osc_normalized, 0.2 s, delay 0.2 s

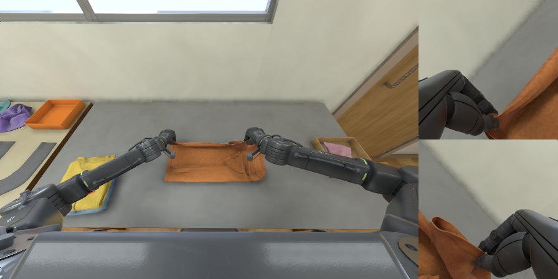R 484 -169 895, 29 6 -95, 93 21 30, 0, tips 13 31 105, 21 40 105, 4 41 106, -11 39 102, -23 40 91. L 527 176 829, 29 -6 -95, -93 21 -30, 0, tips 9 -31 105, 15 -42 105, 3 -42 106, -11 -38 103, -23 -40 92. Base. Head 0 54. Camera 126 0 1406, 58 0 -82, 0 -100 0

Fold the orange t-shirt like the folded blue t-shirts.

[-0.079, 0.001, -0.088, 0.017, -0.047, 0.028, 1.00, 0.000, 0.000, 0.000, 0.000, 0.000, 0.000, 0.000, 0.000, 0.000, 0.000, 0.000, 0.000, 0.000, 0.000, 0.000, -0.021, 0.005, -0.021, -0.011, -0.037, -0.011, 1.00, 0.000, 0.000, 0.000, 0.000, 0.000, 0.000, 0.000, 0.000, 0.000, 0.000, 0.000, 0.000, 0.000, 0.000, 0.000, 0.000, 0.000, 0.000, 0.000, 0.000]
